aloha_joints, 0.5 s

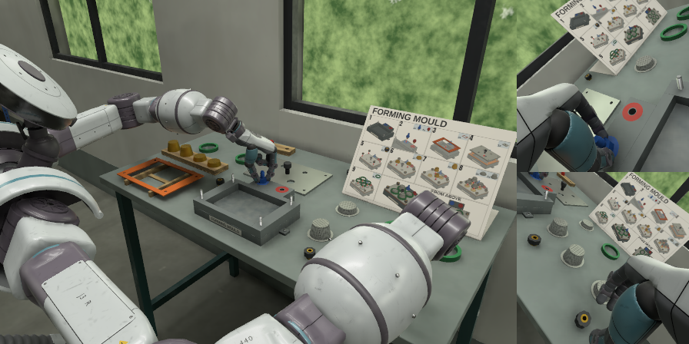R joints 95 91 -51 91 110 -66 -33, 653 -648 937, 0 0 -100, 86 51 0, 41, tips 21 27 153, 33 89 154, 9 89 154. L joints 127 29 -82 108 59 -79 62, 761 -69 931, 2 0 -100, -95 32 -2, 6, tips 23 -39 153, 25 -75 155, 9 -56 78. Torso joints 277. Base. Camera 37 -964 1511, 56 70 -44, 78 -63 -3
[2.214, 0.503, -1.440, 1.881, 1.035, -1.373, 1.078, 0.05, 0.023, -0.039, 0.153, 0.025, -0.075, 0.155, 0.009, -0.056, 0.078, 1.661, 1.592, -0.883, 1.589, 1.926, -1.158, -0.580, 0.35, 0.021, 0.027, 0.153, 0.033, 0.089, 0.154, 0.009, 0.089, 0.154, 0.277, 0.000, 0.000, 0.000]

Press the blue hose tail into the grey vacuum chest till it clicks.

[2.213, 0.503, -1.439, 1.881, 1.036, -1.372, 1.075, 0.08, 0.022, -0.036, 0.153, 0.025, -0.079, 0.155, 0.009, -0.056, 0.078, 1.661, 1.592, -0.883, 1.589, 1.926, -1.158, -0.580, 0.35, 0.021, 0.027, 0.153, 0.034, 0.089, 0.154, 0.009, 0.089, 0.154, 0.277, 0.000, 0.000, 0.000]
